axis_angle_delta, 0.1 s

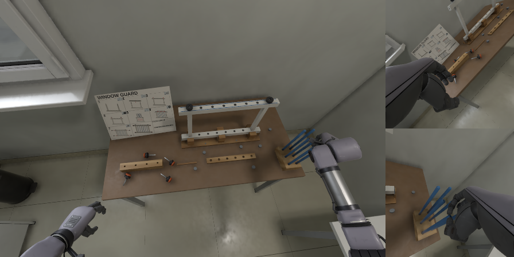R 475 -590 275, 0 0 -100, 71 -71 0, 0, tips 15 35 108, 22 55 110, 5 44 67, -11 40 59, -27 37 54. L 289 345 263, 0 -1 -100, -97 26 0, 41, tips 15 -19 124, 23 -74 125, 5 -75 126, -11 -40 66, -27 -38 59. Base. Head -6 60. Camera 226 -7 990, 50 -6 -87, -11 -99 0

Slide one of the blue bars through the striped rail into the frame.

right position: 0.0 0.0 1.2; thumb: 0.2 0.7 -0.3; index: 0.0 -0.7 -0.4; middle: 0.0 0.0 -0.1; ring: 0.0 0.1 -0.1; little: 0.0 0.1 -0.1
left position: 0.0 0.0 0.0; gripper: 4.1; thumb: 0.0 0.0 0.0; index: 0.0 0.0 0.0; middle: 0.0 -0.1 0.0; ring: 0.0 0.0 -0.1; little: 0.0 0.0 0.0
base: 0.0 0.0 0.0
